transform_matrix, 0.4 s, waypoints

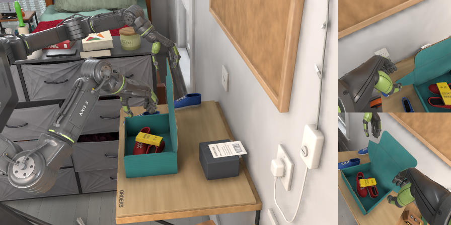R 542 -122 269, 5 17 -98, 88 45 13, 40, tips 15 19 124, 21 75 126, 4 74 125, -12 75 122, -28 77 110. L 651 179 276, 1 -32 -95, -100 -1 0, 41, tips 15 -19 124, 21 -75 125, 4 -74 125, -12 -75 121, -27 -77 109. Base. Camera 570 -1110 836, 6 86 -51, 100 -9 -4
right matrix: -0.467 0.883 0.054 0.542 0.875 0.452 0.171 -0.122 0.127 0.127 -0.984 0.269; gripper: 0.040; thumb: 0.015 0.019 0.124; index: 0.021 0.075 0.126; middle: 0.004 0.074 0.125; ring: -0.012 0.075 0.122; little: -0.028 0.077 0.110
left matrix: 0.004 -1.000 0.006 0.651 -0.948 -0.005 -0.317 0.179 0.317 -0.005 -0.948 0.276; gripper: 0.041; thumb: 0.015 -0.019 0.124; index: 0.021 -0.075 0.125; middle: 0.004 -0.074 0.125; ring: -0.012 -0.075 0.121; little: -0.027 -0.077 0.109
base: 0.000 0.000 0.000

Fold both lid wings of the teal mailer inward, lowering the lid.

right matrix: -0.017 1.000 0.010 0.649 0.952 0.013 0.305 -0.179 0.305 0.014 -0.952 0.282; middle: 0.004 0.075 0.125
left matrix: 0.005 -1.000 0.006 0.652 -0.948 -0.006 -0.317 0.179 0.317 -0.004 -0.948 0.275; thumb: 0.015 -0.018 0.124; index: 0.021 -0.076 0.125; ring: -0.012 -0.076 0.121
